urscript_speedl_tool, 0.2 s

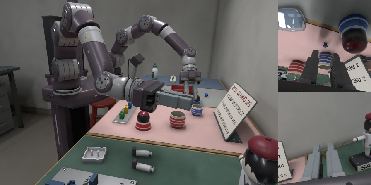R 116 151 410, 90 7 -43, -43 0 -90, 13. L 243 272 802, -3 80 -59, 100 -1 -6, 26. Base. Camera 324, 0 30 95, 100 -1 0

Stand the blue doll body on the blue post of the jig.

speedl(in_tool([0.000, 0.000, 0.000, 0.00, 0.00, 0.00]), a=5) # right
rq_move(226) # right
speedl(in_tool([-0.002, 0.001, 0.081, 0.13, 0.00, 0.17]), a=5) # left
rq_move(194) # left
set_base([0.000, 0.000, 0.00])
